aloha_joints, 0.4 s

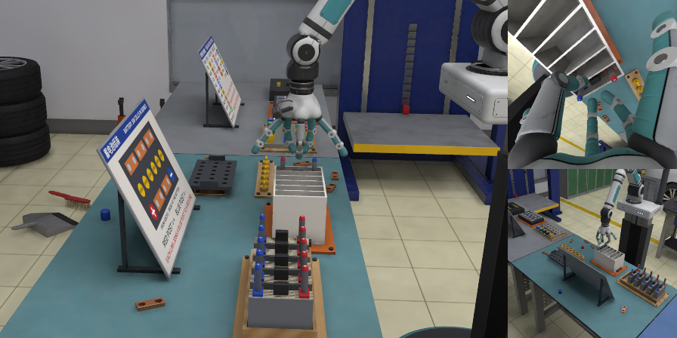R joints -5 35 112 0 33 100, 549 41 181, 0 0 -100, -8 -100 0, 30, tips 0 -23 146, 107 -35 133, 13 19 146, -13 18 146, -107 -35 133. Torso joints 815. Base. Camera 730 1550 684, -4 -94 -34, -100 4 1
[-0.086, 0.610, 1.949, -0.008, 0.579, 1.746, 0.19, 0.000, -0.023, 0.146, 0.107, -0.035, 0.133, 0.013, 0.019, 0.146, -0.013, 0.018, 0.146, -0.107, -0.035, 0.133, 0.815, 0.000, 0.000, 0.000]

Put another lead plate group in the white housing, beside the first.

[-0.272, 0.661, 1.816, -0.006, 0.666, 1.931, 0.19, 0.000, -0.023, 0.146, 0.112, -0.036, 0.130, 0.014, 0.019, 0.146, -0.014, 0.019, 0.147, -0.112, -0.036, 0.130, 0.815, 0.000, 0.000, 0.000]
